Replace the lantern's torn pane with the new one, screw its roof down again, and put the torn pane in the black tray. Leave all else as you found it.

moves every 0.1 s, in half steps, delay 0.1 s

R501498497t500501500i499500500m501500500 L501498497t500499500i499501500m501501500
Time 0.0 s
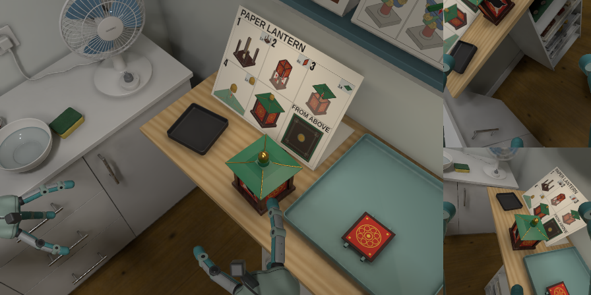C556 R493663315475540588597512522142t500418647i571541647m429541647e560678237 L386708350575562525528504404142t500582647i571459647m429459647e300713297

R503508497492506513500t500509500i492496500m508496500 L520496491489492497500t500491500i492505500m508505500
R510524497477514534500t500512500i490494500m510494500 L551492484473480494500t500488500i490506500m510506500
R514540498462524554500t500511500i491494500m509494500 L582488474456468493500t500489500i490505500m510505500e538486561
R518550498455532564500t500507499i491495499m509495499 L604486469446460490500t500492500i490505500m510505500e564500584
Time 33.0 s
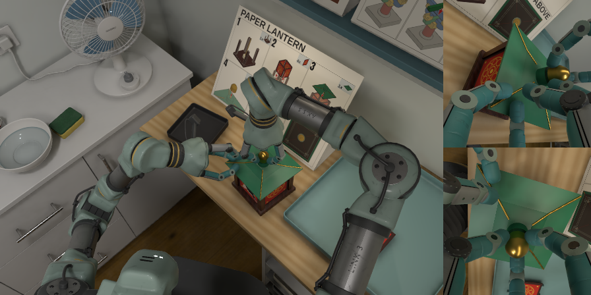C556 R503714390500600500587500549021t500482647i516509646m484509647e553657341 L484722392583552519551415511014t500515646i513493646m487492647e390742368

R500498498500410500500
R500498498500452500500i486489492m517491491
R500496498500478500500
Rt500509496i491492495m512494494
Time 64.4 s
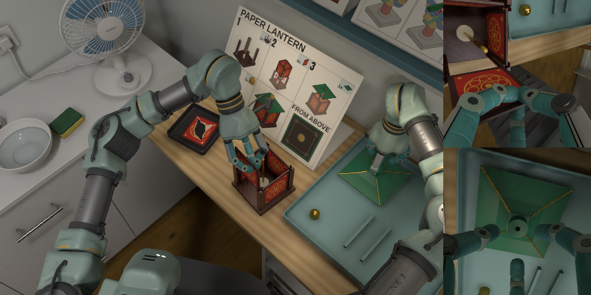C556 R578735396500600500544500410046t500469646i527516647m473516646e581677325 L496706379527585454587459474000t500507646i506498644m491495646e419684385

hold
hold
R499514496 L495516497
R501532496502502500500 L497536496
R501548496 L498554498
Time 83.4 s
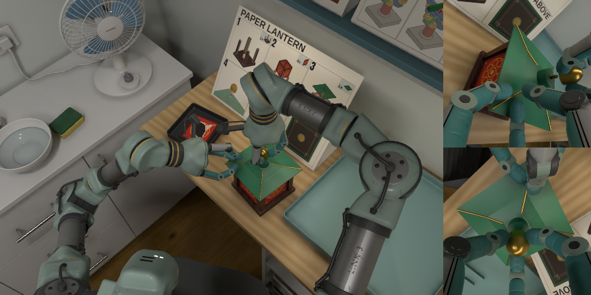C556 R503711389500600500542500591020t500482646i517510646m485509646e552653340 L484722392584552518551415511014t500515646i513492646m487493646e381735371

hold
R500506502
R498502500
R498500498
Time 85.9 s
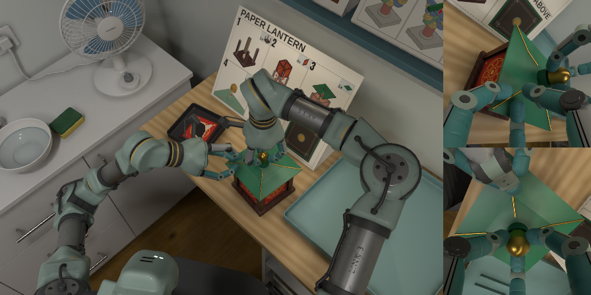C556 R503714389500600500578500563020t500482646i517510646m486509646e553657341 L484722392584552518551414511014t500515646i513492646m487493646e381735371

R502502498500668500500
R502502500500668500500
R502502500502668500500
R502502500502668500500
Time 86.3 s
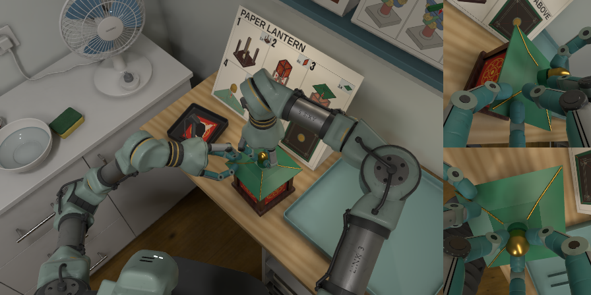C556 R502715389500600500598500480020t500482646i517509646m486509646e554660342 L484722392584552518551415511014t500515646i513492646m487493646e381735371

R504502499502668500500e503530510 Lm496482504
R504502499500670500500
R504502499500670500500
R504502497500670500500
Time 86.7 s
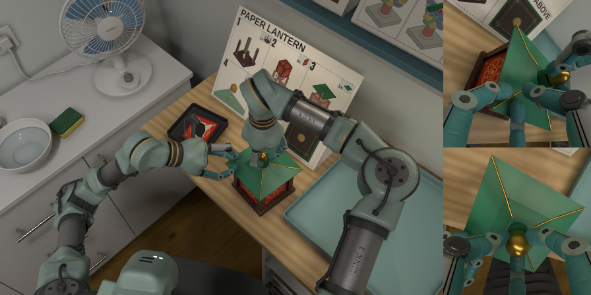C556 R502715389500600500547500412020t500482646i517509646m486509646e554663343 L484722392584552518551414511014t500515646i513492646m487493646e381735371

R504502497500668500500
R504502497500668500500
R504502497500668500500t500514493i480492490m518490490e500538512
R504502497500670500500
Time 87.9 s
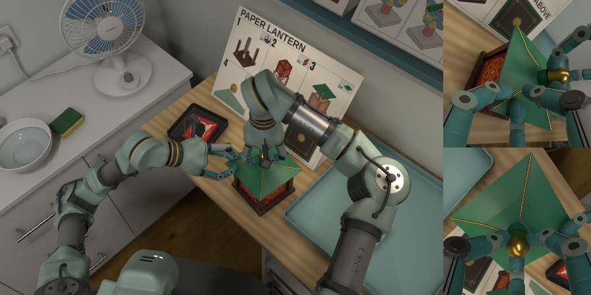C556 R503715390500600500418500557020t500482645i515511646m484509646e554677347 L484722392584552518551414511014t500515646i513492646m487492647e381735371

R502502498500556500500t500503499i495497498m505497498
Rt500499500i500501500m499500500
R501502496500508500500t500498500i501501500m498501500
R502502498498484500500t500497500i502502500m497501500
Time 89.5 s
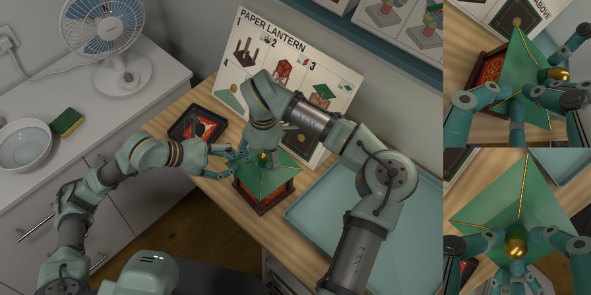C556 R502715389501600500460500408032t500476647i521513647m479512647e555666344 L484722392584552518551415511014t500515646i513492646m487493647e381735371

R502498500500332502500
R502498498500334502500
R502498498500334500500
R500498498500334500500
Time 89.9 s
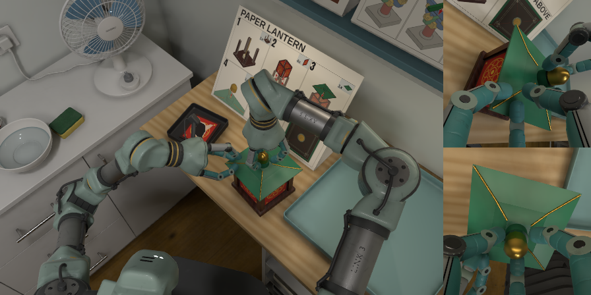C556 R503715389500600500546500411032t500476647i521513647m479512647e554663343 L484722392584552518551415511014t500515646i513492646m487492647e381734371

R500498498500334500500
R500498498500334500500
R502498500500332500500
R502498498498332500500
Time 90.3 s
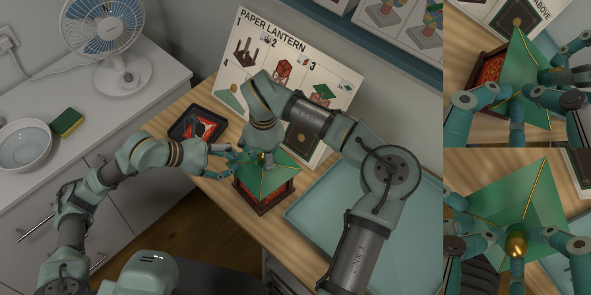C556 R503715389500600500598500480032t500476647i521513647m479512647e554659341 L484722392584552518551415511014t500515646i513492646m487492647e381735371

R500498498498332500500 Lm495482503
R500498498498338500500e496494499
R500498498500360500500
R502498500500390500500t500505500i497497500m504497500
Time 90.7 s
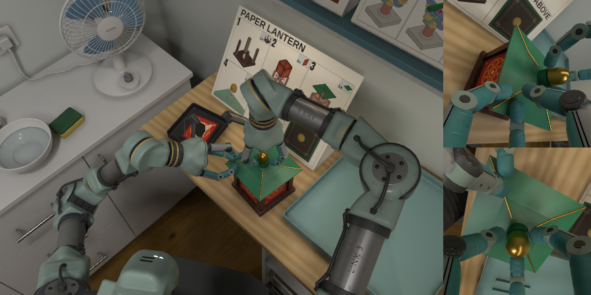C556 R503715389501600500578500563032t500476647i521513647m479512647e553657341 L484722392584552518551415511014t500515646i513492646m487492646e381735371

R502498500500424500500t500506500i496497500m505497500
R502498498500452500500t500506500i496497500m505497500
R500498498500474500500t500501499i499499499m502499499
Rt500505497i493496496m507496496
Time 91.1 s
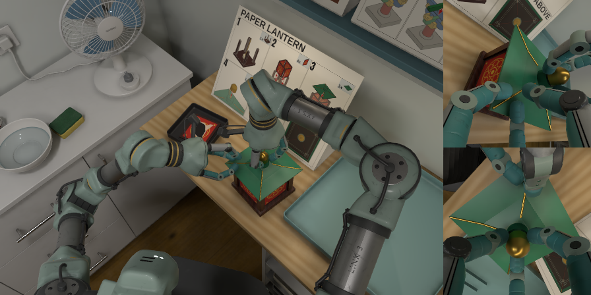C556 R503715389501600500545500589024t500481647i518511647m483510647e553656340 L484722392584552518551415511014t500515646i513492646m487492646e381735371

Rt500509495i488492493m511493493
Rt500511495i486491493m512493493
Rt500510496i487492494
hold
hold
Lm496482504
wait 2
R500496498500522500500t500512495i485490492m514492493
R500496498500548500500t500512494i484490491m515492492
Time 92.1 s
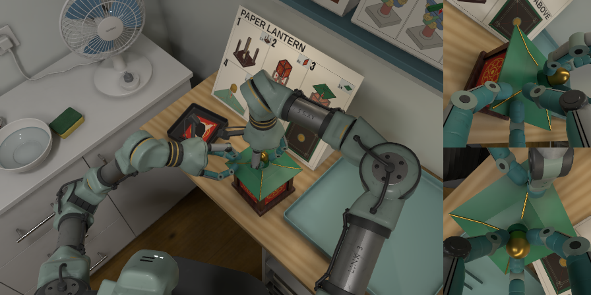C556 R503715389501600500542500591021t500482646i517510646m485509646e553656340 L484722392584552518551415511014t500515646i513492646m487492647e381735371

R500496498500590500500
R502496498500626500500t500512494
R502496498502650500500
R502496498502662500500
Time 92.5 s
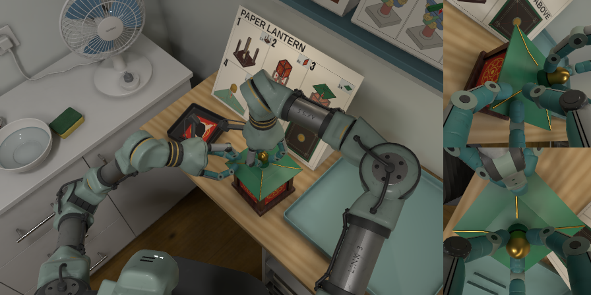C556 R503715389501600500572500570021t500482646i517510646m485509646e553657341 L484722392583552518551415511014t500515646i513492646m487492647e381735371

R502496498502666500500t500514493i481489489m516490491
R502496498502668500500t500516492i479488487m518489489
R502496500500668500500t500518490i477487485m520488487e503524508
R502496500500668500500
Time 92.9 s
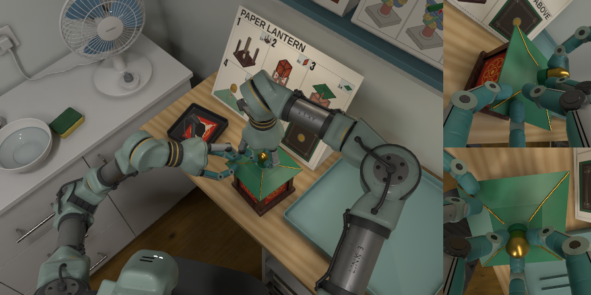C556 R502715389501600500600499491020t500482646i517509646m485508646e554659341 L484722392584552518551414511014t500515646i513492646m487493647e381735371

R504496499500666500500i477487486
R504496497502666500500
R504496497502668500500
R504496497502668500500
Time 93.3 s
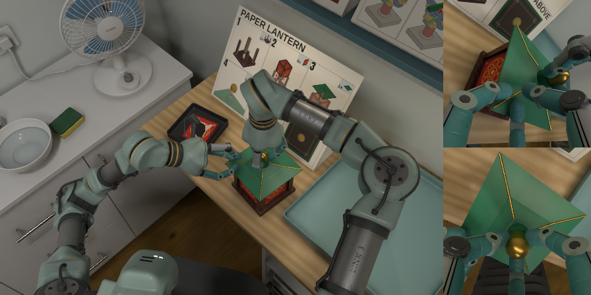C556 R502715389500600500556500417020t500482646i516509646m485508646e554662342 L484722392584552518551414511014t500515646i513492646m487493647e381735371

R504494497500668500500e499528510 Lm496482503
R504496497500668500500
R503496495500668500500
R503496495500668500500 L502506498
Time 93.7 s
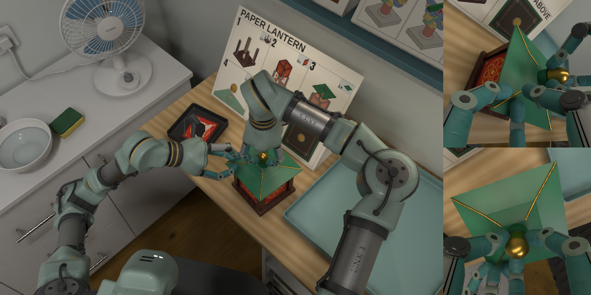C556 R502715390500600500470500405020t500482646i516510646m484508646e555666343 L484722392584552518551414511014t500515646i513492646m487493647e381735371

R503496495500668500500 Lm496481503
R503496495500666500500
R501496496500666500500
R501494496500666500500e496534511
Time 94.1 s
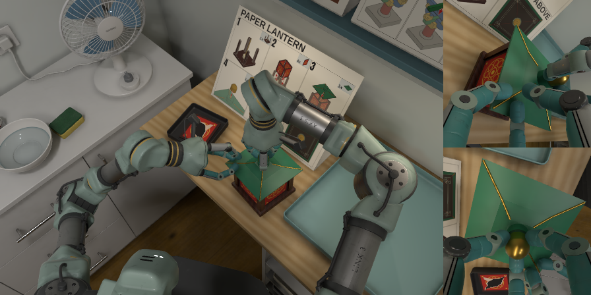C556 R503716390500600500407500463020t500482645i516510646m484508646e555670345 L484722392584552518551414511014t500515646i513492646m486492647e381735371

R501496496500668500500 L502508498
R501496496500662500500
R499496496500630500500
R499496496500590500500t500513494i484489490m517491491
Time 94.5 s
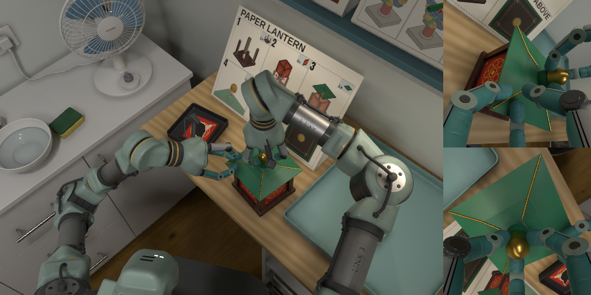C556 R503716390500600500413500549020t500482645i516510646m485508646e555675346 L484722392584552518551415511014t500515646i513492646m487492647e381734371

R499494496500552500500t500505498i494496497m506497497
R499494496500528500500t500499500i501500500m499500500
R499496496500506500500t500498500i501501500m498501500
R500496498500484500500t500497500i502501500m498501500 Lm497482502
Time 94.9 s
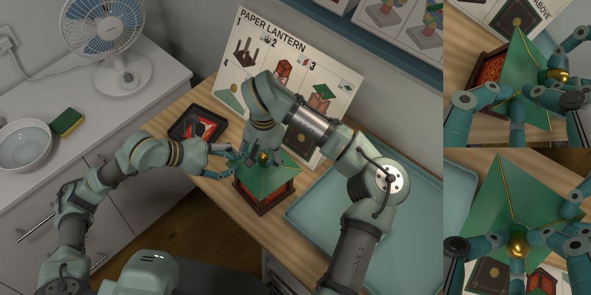C556 R503715389501600500440500580022t500481646i517511646m483510646e554678347 L484722392584552518551415511014t500515646i513492646m487492647e381734371

R502498498498438500500
R502498500498392500500
R502498500498358500500 Lm497482503
R500498500500342500500e501474494
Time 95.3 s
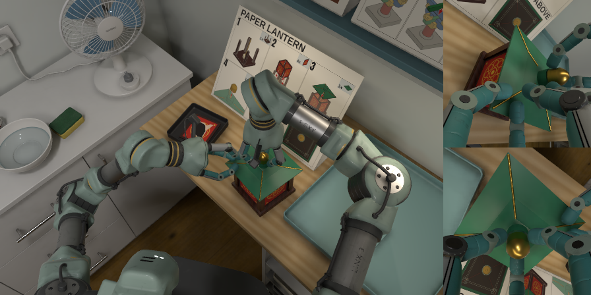C556 R503715389500600500423501564027t500479646i519512646m481511646e554676346 L484722392583552518551415511014t500515646i513492646m487492646e381735371

R500498498500336500500
R500500498500334500500m499501500
R500498498500332500500t500499500
R500498498498334500500i501500500
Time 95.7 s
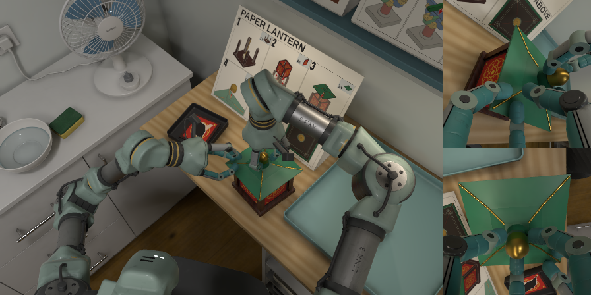C556 R503715389501600500401501484028t500478646i519512646m481511646e555671345 L484722392583552518551415511014t500515646i513492646m487492646e381734371

R500498498498334500500t500498500m499501500 Lm497483504
R502498498498334500500i502501500
R502498498500332502500
R502498498500332502500m499500500
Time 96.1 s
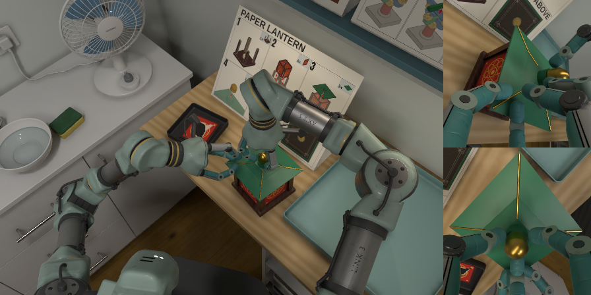C556 R502715389501600500450500413030t500477646i520512646m480512646e554666344 L484722392583552518551415511014t500515646i513492646m487492647e381734371

R502498498500334502500e497484496
R500498498500334500500
R500498500500334500500t500499500
R500498500500332500500
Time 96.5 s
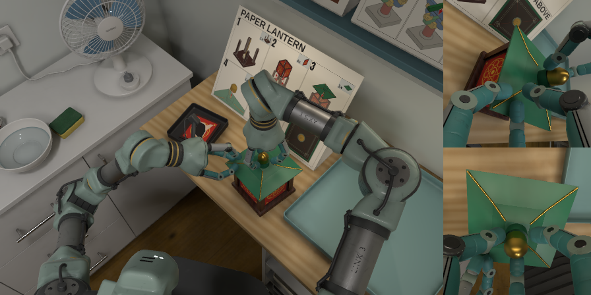C556 R503715389500600500536500407032t500476646i521513646m479512646e555663342 L484722392584552518551415511014t500515646i513492646m487492647e381734371

R502498500500332500500
R502498498498334500500
R502498498500334500500
R500498498498334500500
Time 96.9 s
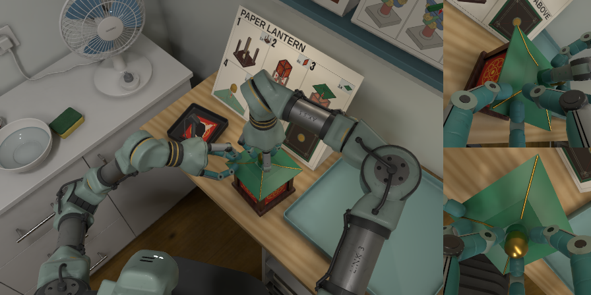C556 R503715389501600500595500470033t500475646i521513646m479512646e554659341 L484722392584552518551415511014t500515646i513492646m487492647e381734371

R500498498500332500500
R500498498500338500500
R500498498500360500500
R500498498498390500500t500503500i497498500m503498500
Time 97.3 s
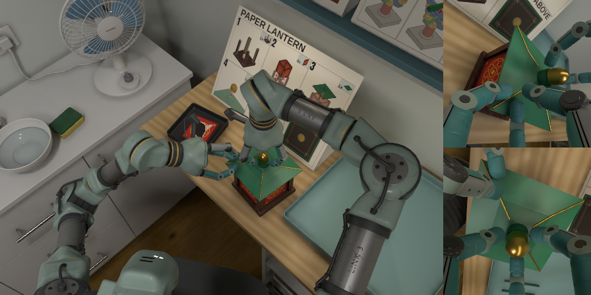C556 R503715389501600500584499554033t500475646i521513646m479512646e553656340 L484722392584552518551415511014t500515646i513492646m487492647e381734371

R500498498498424500500t500509500i492495500m504498500
R500498500498452500500i497498500m504498500
R502498500500474500500t500504501i501500500m504498500
Rt500500499i498498499m501500500
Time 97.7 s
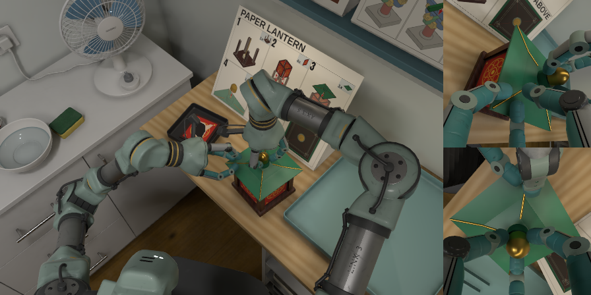C556 R502715389501600500547500588024t500481646i518511647m482510647e552655340 L484722392584552518551415511014t500515646i513492646m487493647e381734371

Rt500507496i489493495m510495495
Rt500514493i482489491m516491491 Lm497483502
Rt500512495i485492493m514492493
Rt500514494i483491491m515492492 L502506498
R502498498500512500500m515491492
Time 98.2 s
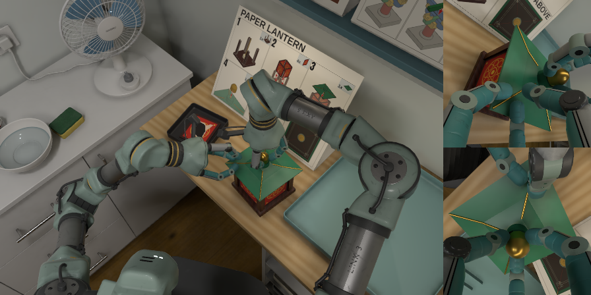C556 R503715389501600500542500591021t500482646i517509646m484509646e553655340 L484722392584552518551415511014t500515646i513492646m487492646e381735371

R500498498500532500500e501512506 L502508498m497483503
R502498498500568500500t500516492i480489489m517489490
R502498498500608500500i479488488m518489489
R502498498502640500500t500517491i478488487m519488488
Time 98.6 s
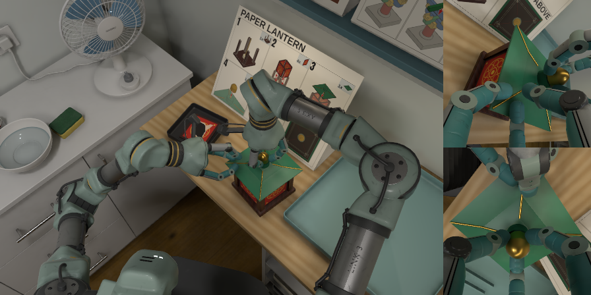C556 R503715389501600500559500581020t500482646i517509646m484509646e553656340 L484722392583552518551415511014t500515646i513492646m487492646e381734371

R502498498502658500500
R502498498502664500500t500519490i477487486m521487487
R502498498500666500500
R502498498500666500500 Lm498483504
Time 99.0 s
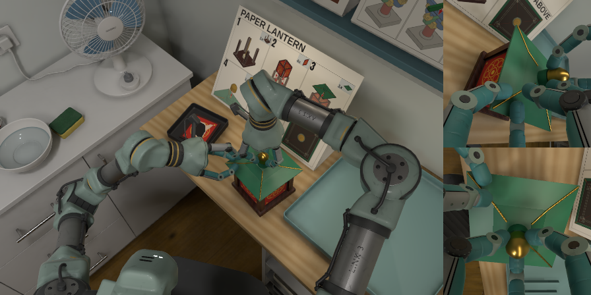C556 R502715389500600500599500513020t500482646i516509646m484508646e554658341 L484722392584552518551415511014t500515646i513492646m487492646e381734371

R502498498500668500500
R502498498502668500500e503524508
R502498498502668500500
R502498498500666500500 Lm497482503
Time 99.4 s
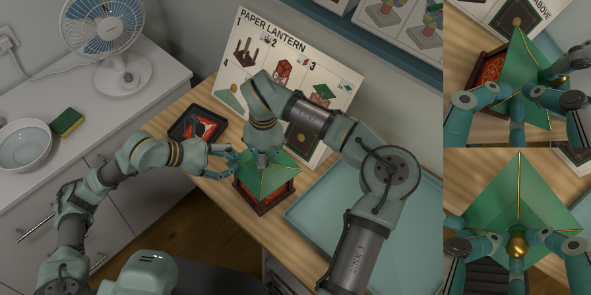C556 R502715389500600500572500431020t500482646i516509646m484508646e554660342 L484722392584552518551415511013t500515646i513492646m487493647e381734371

R502498498500666500500 L502506500
R502498498500666500500
R501498496500668500500 Lm496482503
R501498496500668500500e499530510
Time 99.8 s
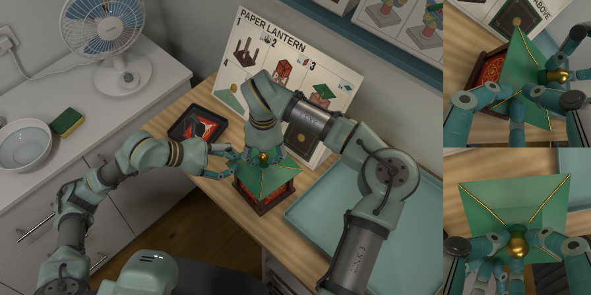C556 R502715390500600500492500400020t500482646i516509646m484508646e555664343 L484722392584552518551415511014t500515646i513492646m487493647e381734371

R501498496500668500500
R501498496500668500500
R501498496500666500500
R502498498500666500500i479486486
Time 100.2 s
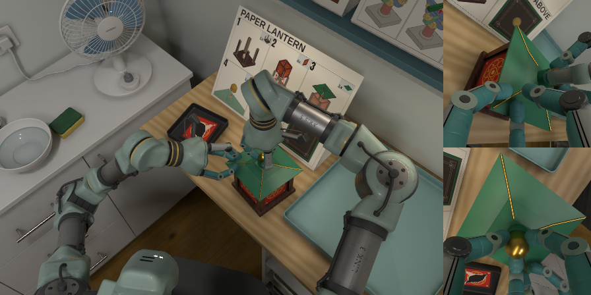C556 R503715389500600500417500444020t500482646i515509646m483508646e555668344 L484722392584552518551415511014t500515646i513492646m487492647e381734371

R500498498500666500500e494536513
R500498498500668500500
R500498498500668500500 Lm497483502
R502498498500648500500
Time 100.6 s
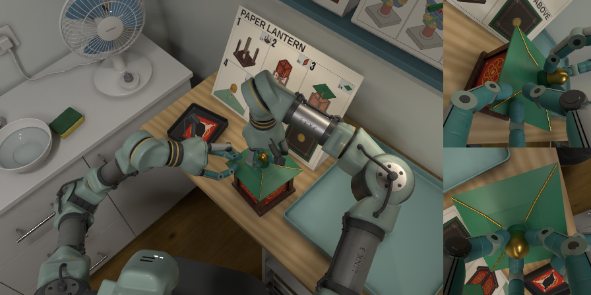C556 R503715389500600500404500529020t500482646i516509646m484508646e555673345 L484722392583552518551415511014t500515646i513492646m487492647e381734371

R502498498500610500500
R502498498500570500500t500510495i489492494m511493494
R500498498500538500500t500499500i499500500m500499500
R500498498500516500500t500498500i501501500m499500500
